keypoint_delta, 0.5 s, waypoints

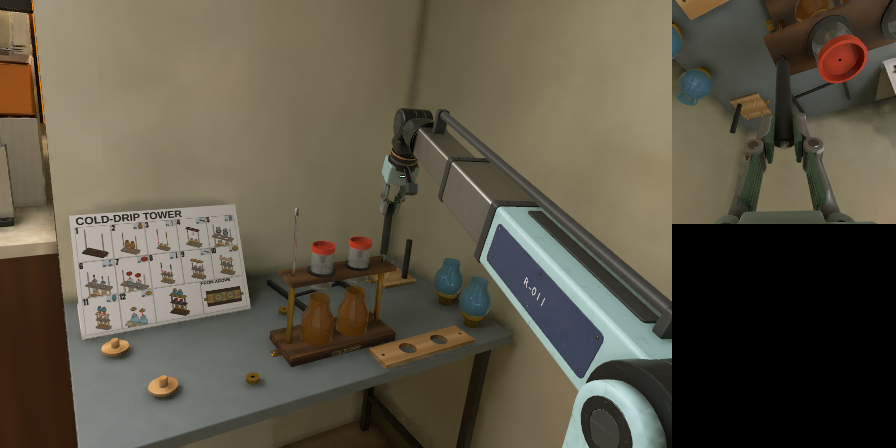R 163 326 1144, -7 94 34, -98 0 -21, 18. Camera 1433, 3 32 95, 100 -9 0

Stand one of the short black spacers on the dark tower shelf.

R500524500483500496517500504
